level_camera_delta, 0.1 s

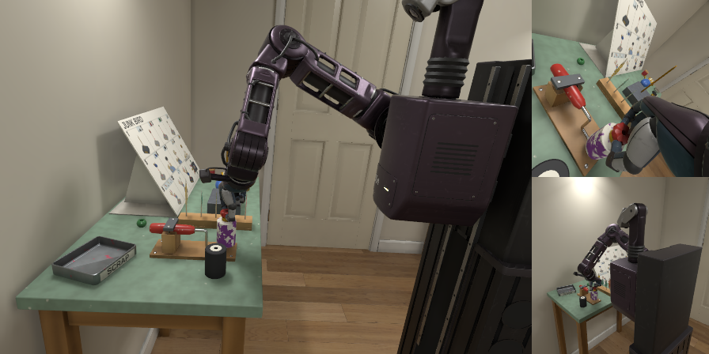R -66 308 647, 0 100 0, -32 0 95, 11, tips 14 22 90, 15 55 91, 5 37 58, -8 34 53, -18 33 47. Base. Camera 400, 2 30 95, 100 -7 0

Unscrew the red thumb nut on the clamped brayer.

R499499501500492500489t503522489i504479487m501500497r500500498l500500499
